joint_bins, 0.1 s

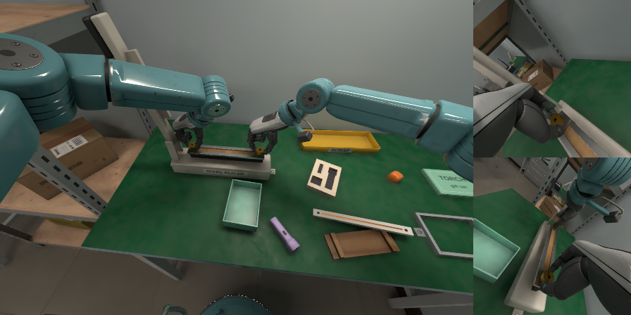R joints 93 29 -92 84 99 -50 -22, 549 -50 110, 0 0 -100, 31 95 0, 10, tips 15 30 124, 15 65 125, 7 44 65. L joints 109 15 -116 82 78 -96 139, 561 167 110, 1 0 -100, -30 -95 0, 10, tips 14 -28 124, 16 -64 125, 7 -44 65. Torso joints 279. Base. Camera 157 3 512, 66 3 -75, 5 -100 0

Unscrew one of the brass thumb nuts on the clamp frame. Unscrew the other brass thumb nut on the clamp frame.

124 117 137 102 146 103 77 0 128 128 128 128 128 128 128 128 128 123 118 128 100 144 117 144 0 128 128 128 128 128 128 128 128 128 129 128 128 128
